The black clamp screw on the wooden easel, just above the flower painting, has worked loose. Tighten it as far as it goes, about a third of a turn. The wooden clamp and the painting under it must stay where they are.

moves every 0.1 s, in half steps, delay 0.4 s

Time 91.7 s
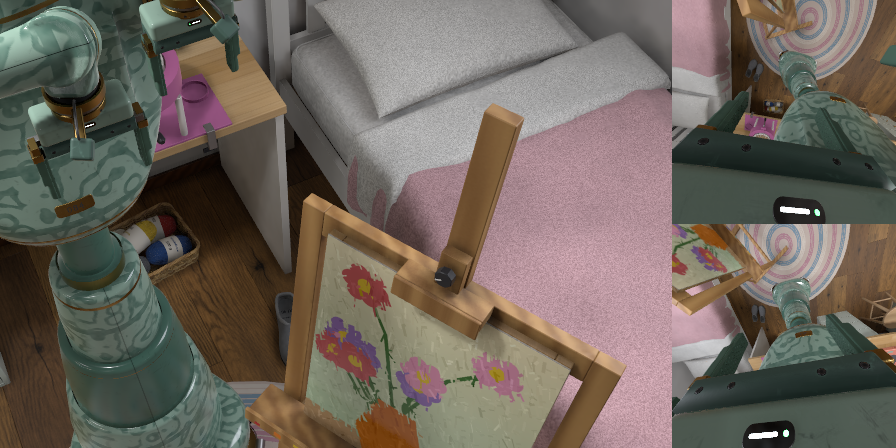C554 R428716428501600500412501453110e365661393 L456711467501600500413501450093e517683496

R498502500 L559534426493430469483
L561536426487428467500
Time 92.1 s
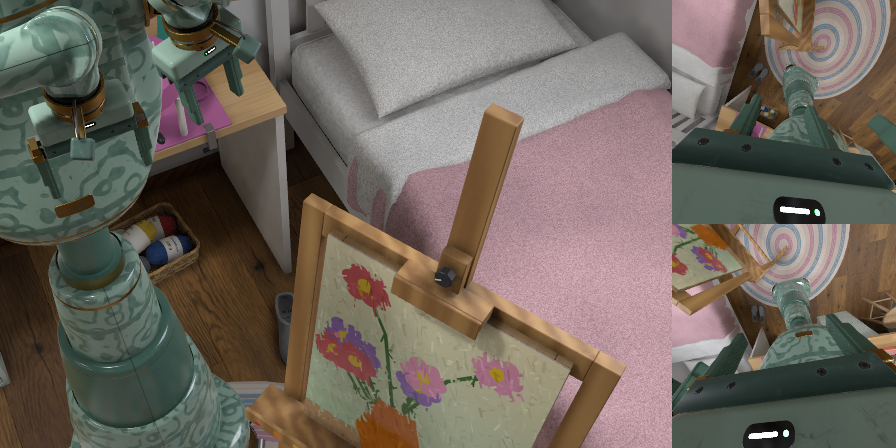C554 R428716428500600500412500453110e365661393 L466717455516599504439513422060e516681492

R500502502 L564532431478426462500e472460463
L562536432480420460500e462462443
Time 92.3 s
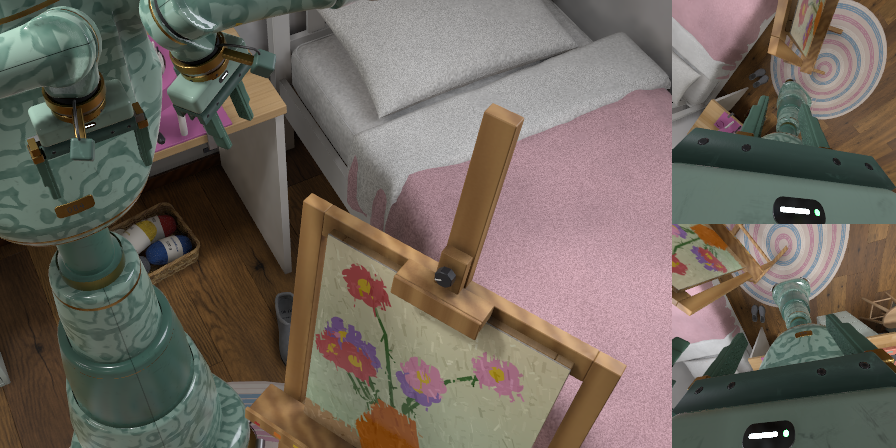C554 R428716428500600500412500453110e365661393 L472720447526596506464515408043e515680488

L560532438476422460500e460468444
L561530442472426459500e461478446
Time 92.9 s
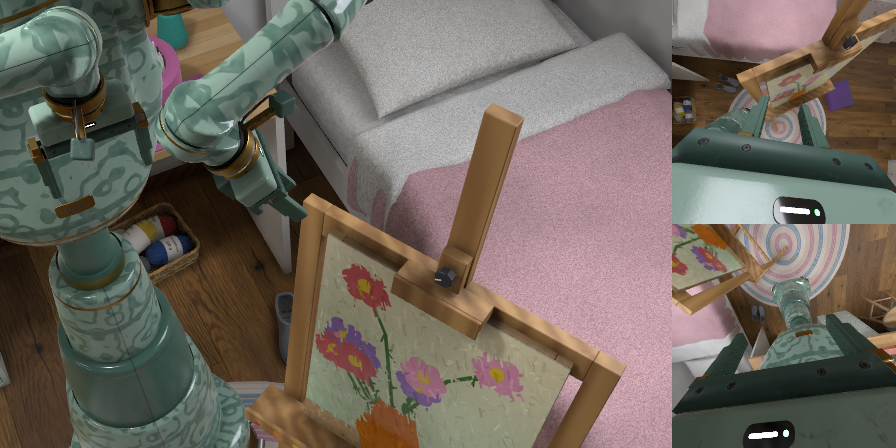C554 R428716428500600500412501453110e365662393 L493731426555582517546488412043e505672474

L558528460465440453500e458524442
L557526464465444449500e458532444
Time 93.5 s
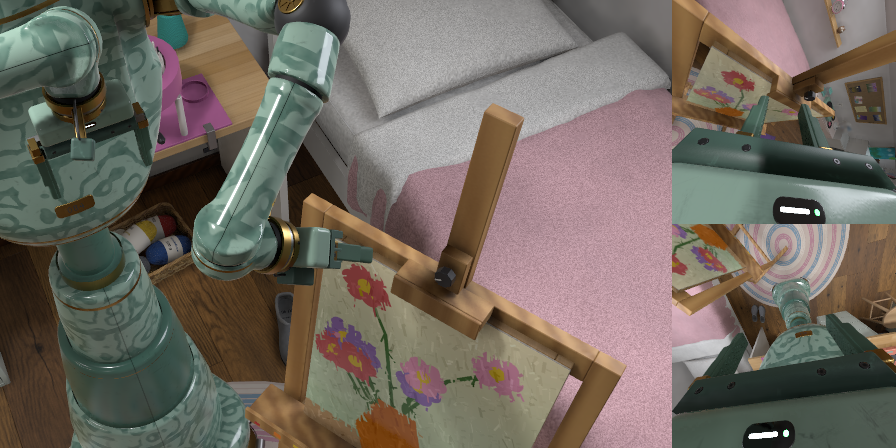C554 R428716428500600500412500453110e365661393 L513739412571559538569433474043e493679455

L549522487471468447500
L539516492477476454500
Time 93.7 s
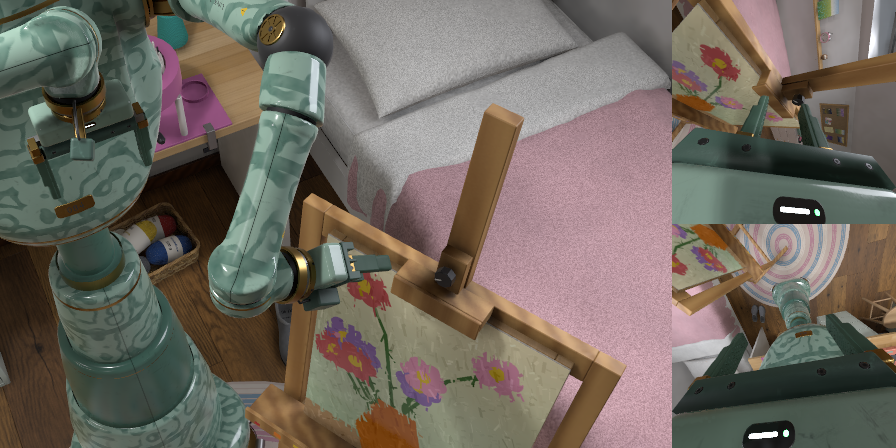C554 R428716428500600500412500453110e365661393 L519742409574549546557418496043e488685448

L528512495484484463500
L516508498490492477500
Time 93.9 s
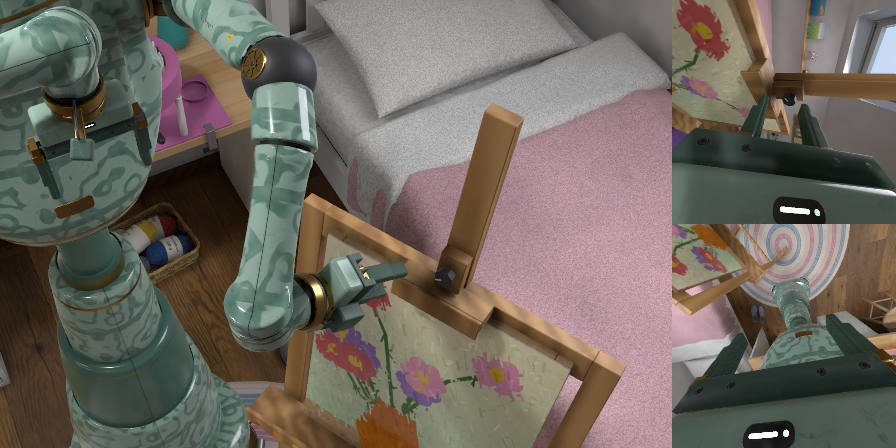C554 R428716428500600500412500453110e365661393 L526744407575537554532407519043e483693444

L506506499
hold
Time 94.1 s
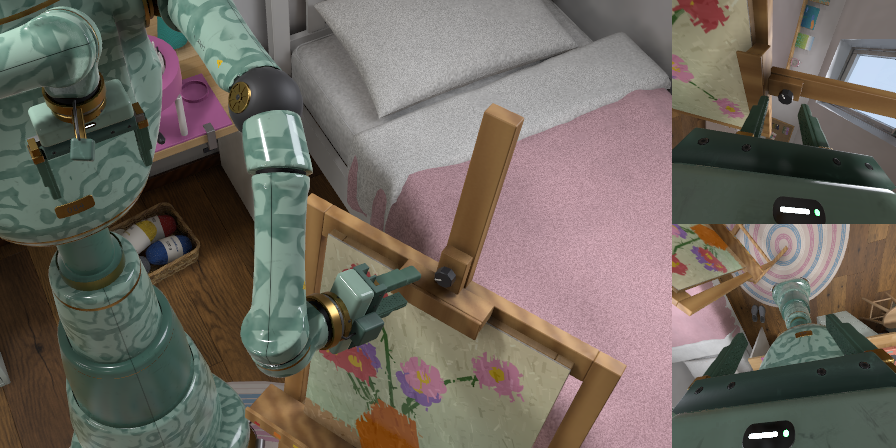C554 R428716428500600500412500453110e365661393 L529745406576531558519405526043e479702441

L500504500500500500500
hold
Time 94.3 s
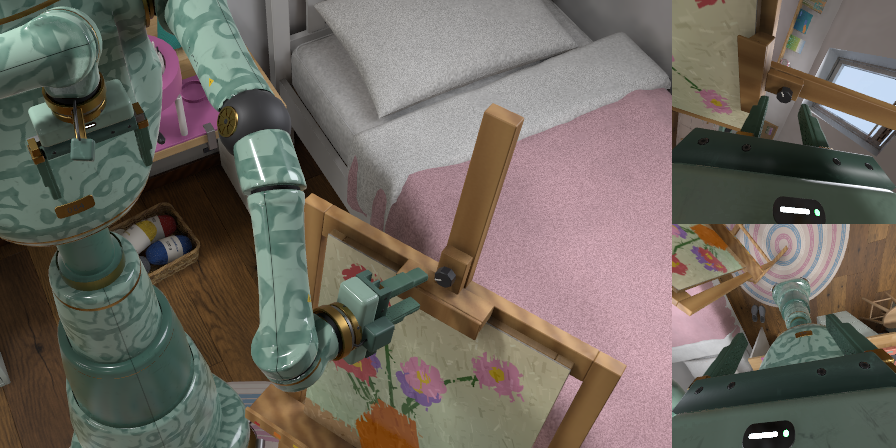C554 R428716428500600500412500453110e365661393 L531746406576526559509405531043e476707440

L500502498
L511504505500498500500
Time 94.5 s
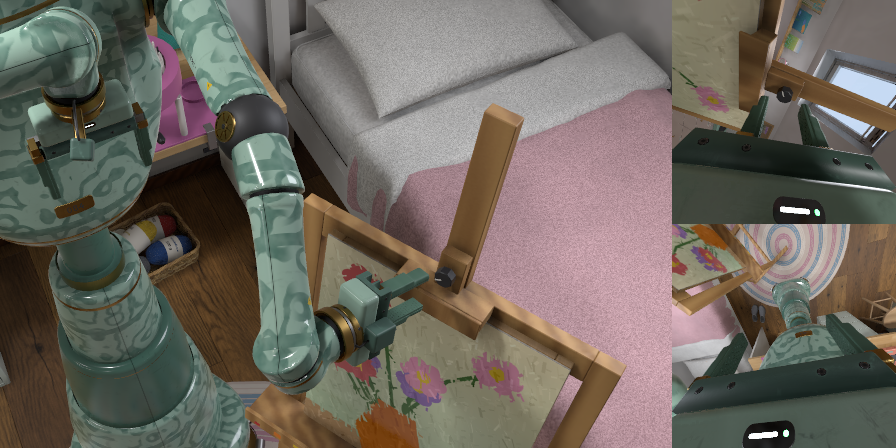C554 R428716428501600500412501453110e365661393 L531746406576526559508405531043e476708440

L524508516500492502500
L532512523502490502500
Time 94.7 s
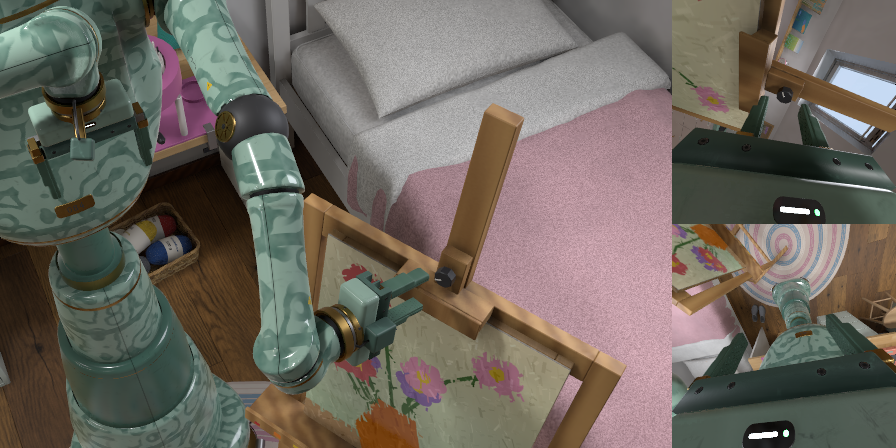C554 R428716428500600500412501453110e365661393 L531746406576526559508405531043e476708440

L535514525502492500500
L530512523500496500500
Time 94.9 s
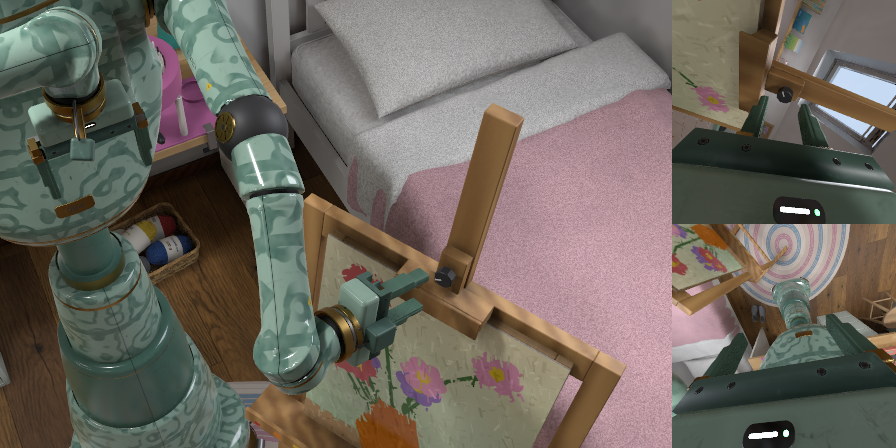C554 R428716428501600500412501453110e365661393 L532746406576526560508405531043e477708440

L524510520
L515506513
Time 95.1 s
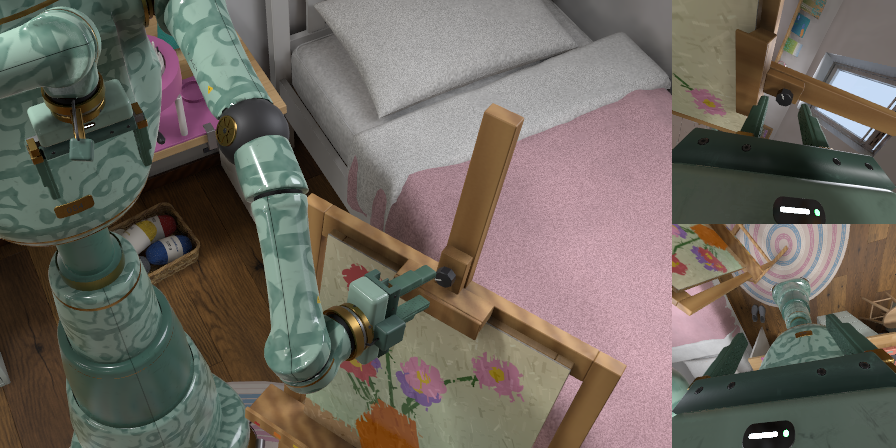C554 R428716428501600500412501453110e365661393 L536747409573526563508405531043e477712440

L509506507
L504504504
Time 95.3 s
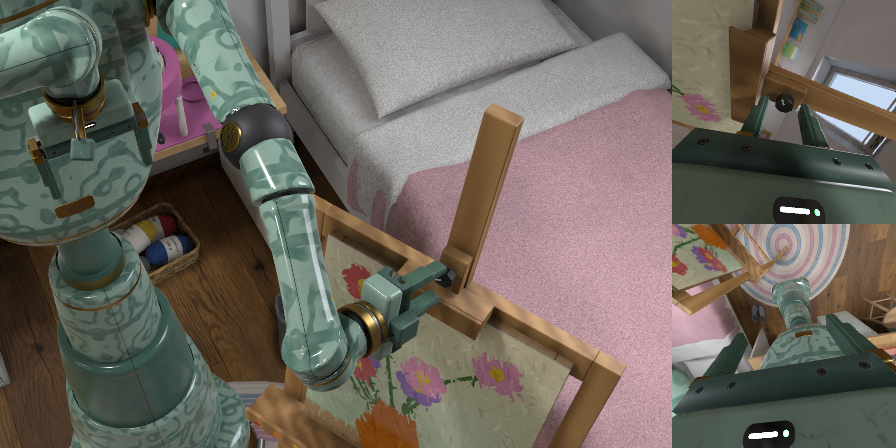C554 R428716428500600500412501453110e365661393 L539749412572526564507405531043e479712442

hold
L502502500
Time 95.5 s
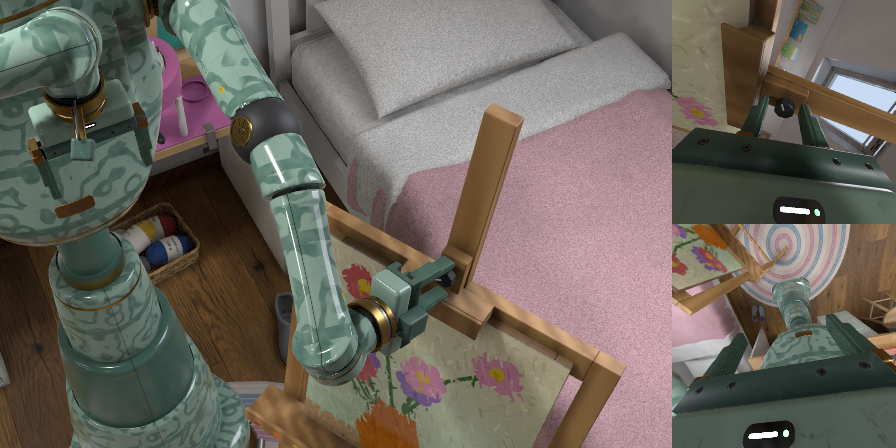C554 R428716428500600500412501453110e365661393 L541749413572526564507405531043e481711443

L502502500500500500479
hold
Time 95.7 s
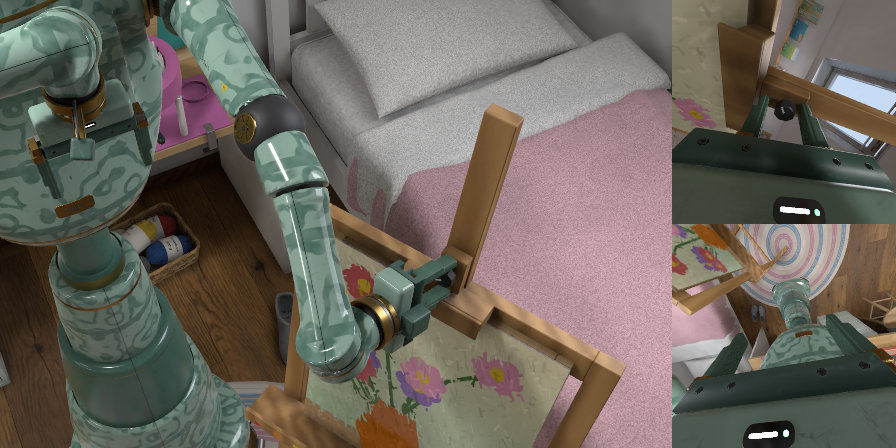C554 R428716428501600500412501453110e365661393 L542750414572526564507405531043e482711443

hold
hold
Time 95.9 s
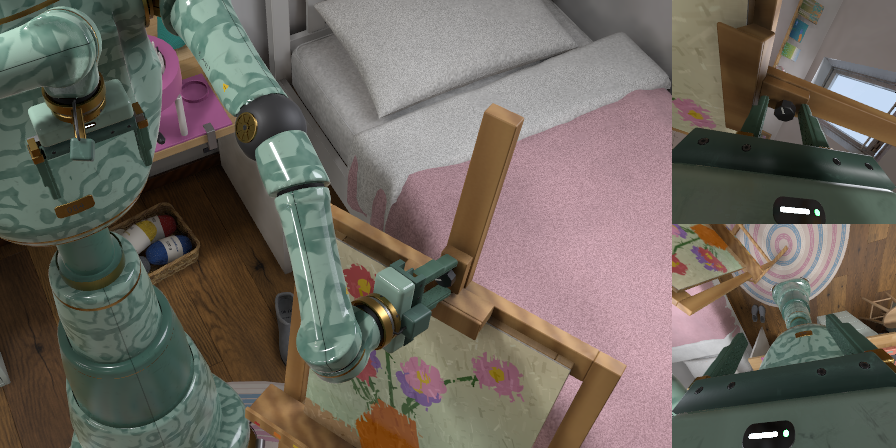C554 R428716428501600500412501453110e365661393 L542749414572526564507405531043e482711443

L498506498500500500492
L498506500513504511500
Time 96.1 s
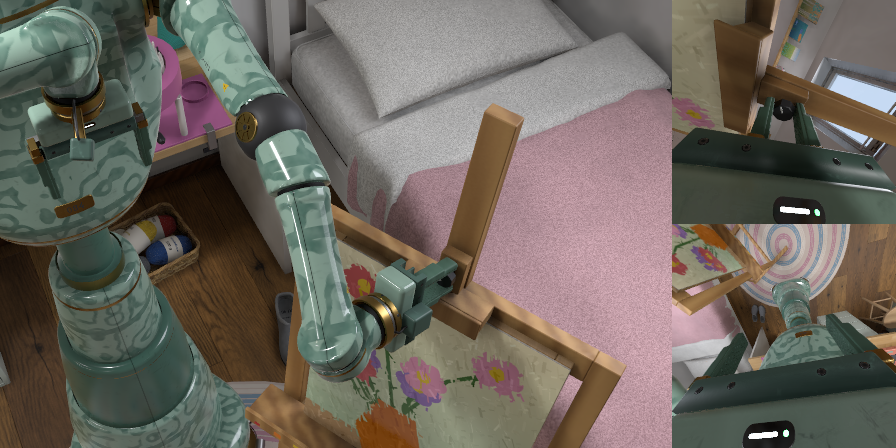C554 R428716428501600500412501453110e365661393 L542749414572526564507405531028e482711443

L498506500531510529500
L498506498551518547500
L498504498568524562500
